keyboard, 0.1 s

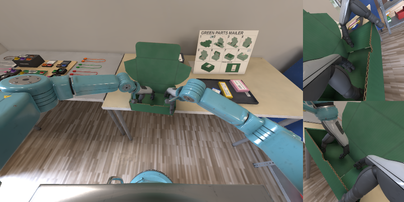R 96 459 346, -12 99 -5, -15 3 99, 96, tips 16 -15 122, 21 106 124, 5 108 125. L -30 502 398, 0 100 0, -82 0 -57, 64, tips 15 -8 125, 21 -86 125, 5 -88 125. Base. Head 0 52. Camera 1319, 0 79 62, 100 0 0

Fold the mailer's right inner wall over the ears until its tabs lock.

R> x6 thumb 0 1 0 middle 0 -1 0 L> z2
